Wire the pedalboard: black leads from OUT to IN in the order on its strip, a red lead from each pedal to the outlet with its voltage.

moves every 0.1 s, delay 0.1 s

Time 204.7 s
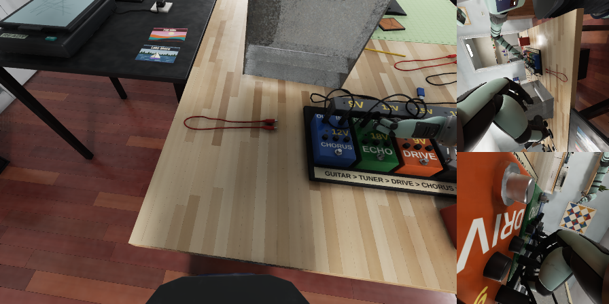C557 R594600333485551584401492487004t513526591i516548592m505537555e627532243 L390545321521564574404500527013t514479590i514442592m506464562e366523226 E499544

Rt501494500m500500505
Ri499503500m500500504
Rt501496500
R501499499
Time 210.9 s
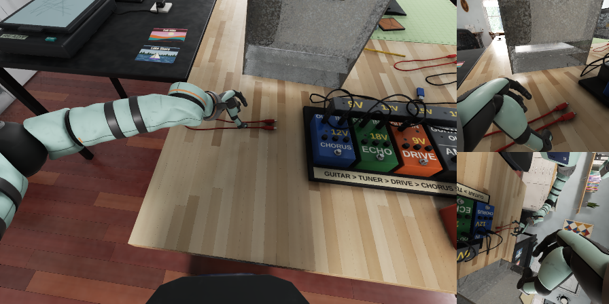C557 R600545325476564573405500469014t514521591i514558592m505537562e626523230 L509606343566575496494500400041t512497598i513424599m506464562e411570290 E499544

L508502496
L515506493
L522508491
L524509491500500499500e521510503
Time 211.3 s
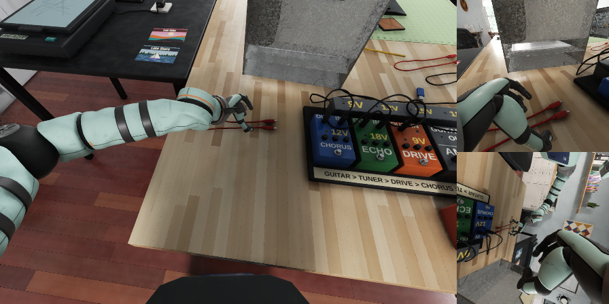C557 R600545325476564573405500469014t514521591i514558592m505537562e626523230 L516609340566575496494500400041t512497598i513424599m506464562e416573290 E499544

L523510491
L518511493
L513512495
L507511497
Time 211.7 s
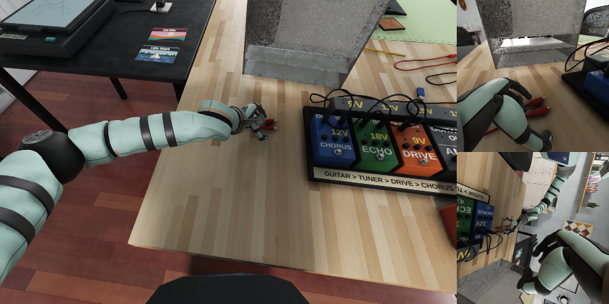C557 R599545325476564573405500469014t514521591i514558592m505537562e626523230 L524613338567575496494500400041t512497598i513424599m506464562e422577291 E499544

L502510498
L500508498
L500505498t500498497i499502498
L501502496t501496500i500504500
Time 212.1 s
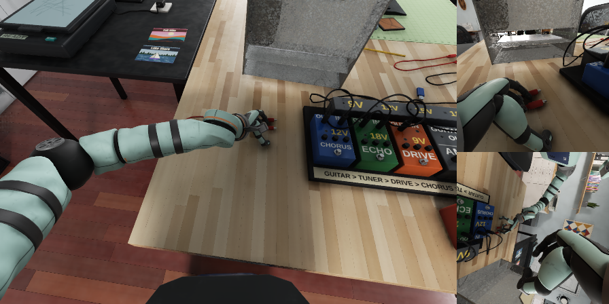C557 R599545325476564573405500469014t514521591i514558592m505537562e626523230 L525618337567574496494500400041t512497598i513424599m506464562e425580290 E499544

L500501492t501492500i501508500m500500498
L500501490t500488500i501512499m500500497
L501502491t500487498i501513497
L502502495m500500497
